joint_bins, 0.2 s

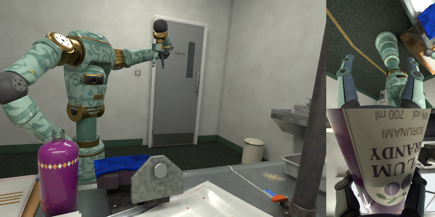R joints 45 57 -114 100 -31 -111 54, 306 -365 100, 71 -71 0, 71 71 0, 78, tips 0 -42 97, 0 46 96. L joints 113 51 -80 120 -66 105 -17, 305 140 410, 0 0 -100, 0 -100 0, 83, tips 0 50 96, 0 -49 97. Torso joints 452. Camera 718 -652 357, -42 89 -16, 90 44 6

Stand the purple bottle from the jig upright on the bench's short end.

127 127 128 125 128 129 130 193 128 128 128 128 128 128 128 128 128 128 128 128 128 255 128 128 128 128 128 128 128
